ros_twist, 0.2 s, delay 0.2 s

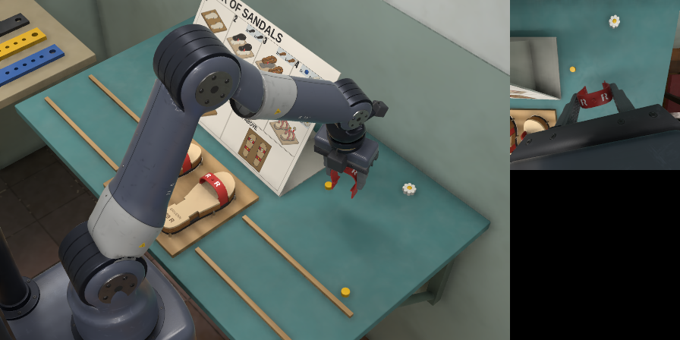R 557 -66 131, 17 4 -98, 28 -96 1, 57. Base. Camera -180 -645 1176, 44 50 -75, 76 -65 0

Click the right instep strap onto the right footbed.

twist: {linear: {x: -0.217, y: 0.176, z: 0.037}, angular: {x: 0.00, y: 0.00, z: -0.27}}
gripper: {position: 0.047}
cmd_vel: {linear: {x: 0.000, y: 0.000}, angular: {z: 0.00}}
